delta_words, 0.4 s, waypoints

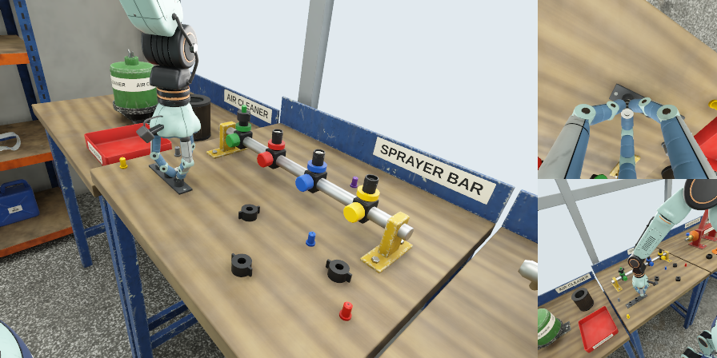R -165 355 625, 0 100 0, -63 0 78, 8, tips 0 -11 145, 10 5 145, -11 7 145. Base. Camera 395, 4 50 87, 100 -8 0

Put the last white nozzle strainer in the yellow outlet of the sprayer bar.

R right 3 up 18 near 1 close 8t500505498i492496496m507496496 B499500500
